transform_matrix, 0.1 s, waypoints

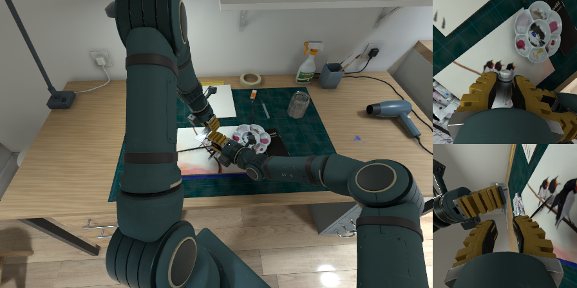R 434 390 130, 2 99 -17, 16 -17 -97, 29. L 478 451 133, 29 -17 -94, -2 -98 17, 22. Camera 66 50 762, 45 41 -79, 67 -74 0
right matrix: 0.987 0.157 0.023 0.434 0.005 -0.171 0.985 0.390 0.159 -0.973 -0.170 0.130; gripper: 0.029
left matrix: 0.957 -0.025 0.290 0.478 0.027 -0.985 -0.172 0.451 0.289 0.172 -0.942 0.133; gripper: 0.022

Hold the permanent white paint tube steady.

right matrix: 0.987 0.157 0.022 0.435 0.005 -0.171 0.985 0.408 0.159 -0.973 -0.170 0.125; gripper: 0.027
left matrix: 0.957 -0.024 0.290 0.478 0.028 -0.985 -0.172 0.451 0.290 0.173 -0.941 0.133; gripper: 0.008
